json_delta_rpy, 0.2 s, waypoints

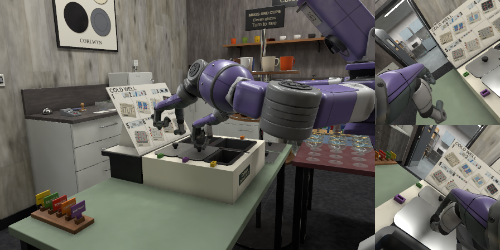R 601 135 147, 16 2 -99, 98 13 16, 9, tips 16 30 124, 16 63 125, 7 45 62, -10 44 55. L 581 355 242, 17 2 -99, -98 -9 -17, 29, tips 16 -16 107, 16 -78 107, 6 -43 74, -10 -40 66. Base. Camera 69 989 426, 56 -81 -19, -83 -56 -2

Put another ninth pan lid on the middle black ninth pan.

{"right": {"position": {"x": 1.1, "y": 0.9, "z": -0.5}, "rotation": {"roll": 0.9, "pitch": 0.7, "yaw": 0.0}, "grip": 0.00, "thumb": {"thumb_x": 2.2, "thumb_y": 14.0, "thumb_z": -4.0}, "index": {"index_x": 1.7, "index_y": -12.6, "index_z": -3.8}, "middle": {"middle_x": 0.0, "middle_y": -0.9, "middle_z": 0.9}, "ring": {"ring_x": 0.0, "ring_y": -0.6, "ring_z": 0.3}}, "left": {"position": {"x": 0.0, "y": -0.9, "z": 0.7}, "thumb": {"thumb_x": -0.3, "thumb_y": 0.6, "thumb_z": 0.0}, "index": {"index_x": 0.0, "index_y": 0.2, "index_z": -0.2}, "middle": {"middle_x": 0.0, "middle_y": -0.4, "middle_z": -0.5}, "ring": {"ring_x": 0.0, "ring_y": 0.0, "ring_z": 0.1}}, "base": {"forward": 0.3, "left": 0.2, "turn_left": 0.0}}
